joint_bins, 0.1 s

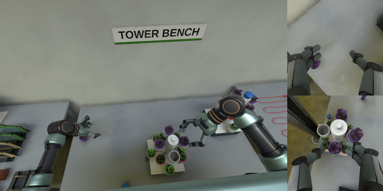R joints -11 43 128 75 -100 18, 310 -224 1066, -14 49 -86, 96 27 0, 52, tips 0 -35 146, 12 34 147, -12 34 147. L joints -6 20 97 38 -72 45, 459 275 891, 31 -31 -90, -70 -71 0, 75, tips 0 47 145, 12 -45 147, -12 -45 147. Torso joints 879. Base. Head -5 52. Camera 126 -7 1634, 61 -5 -79, -9 -100 0

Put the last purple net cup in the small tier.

135 131 115 144 128 121 154 128 128 128 128 128 128 128 128 128 130 132 118 127 134 137 151 128 128 128 128 128 128 128 128 128 128 128 128 128 128 128
